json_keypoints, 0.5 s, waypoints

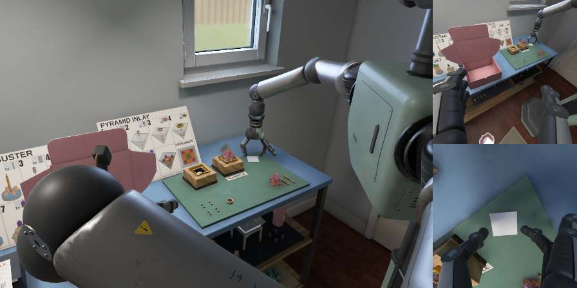R 360 -705 46, -1 0 -100, -99 -17 1, 57, tips 0 -39 145, 23 99 132, 0 36 146, -23 99 132. L 580 235 418, 13 -86 -49, -99 -15 0, 126, tips 0 76 145, 23 -74 147, 0 -74 147, -23 -74 147. Base. Camera 378 642 750, 11 -89 -44, -99 -13 2
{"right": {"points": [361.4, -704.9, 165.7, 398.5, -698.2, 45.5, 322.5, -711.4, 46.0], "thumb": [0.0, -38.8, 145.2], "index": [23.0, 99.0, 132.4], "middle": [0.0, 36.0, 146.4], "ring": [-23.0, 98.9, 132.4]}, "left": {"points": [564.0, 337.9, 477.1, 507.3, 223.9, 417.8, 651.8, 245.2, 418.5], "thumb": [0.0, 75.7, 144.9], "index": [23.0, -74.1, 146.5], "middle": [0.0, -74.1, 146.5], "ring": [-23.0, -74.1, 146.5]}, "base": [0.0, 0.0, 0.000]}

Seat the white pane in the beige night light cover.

{"right": {"points": [361.5, -705.2, 150.4, 390.5, -699.9, 30.2, 330.7, -710.2, 30.7], "thumb": [0.0, -30.1, 145.2], "index": [23.0, 103.1, 128.6], "middle": [0.0, 27.0, 146.4], "ring": [-23.0, 103.1, 128.6]}, "left": {"points": [564.0, 337.8, 477.0, 507.3, 223.8, 417.8, 651.8, 245.0, 418.7]}, "base": [-0.1, 0.1, 0.000]}
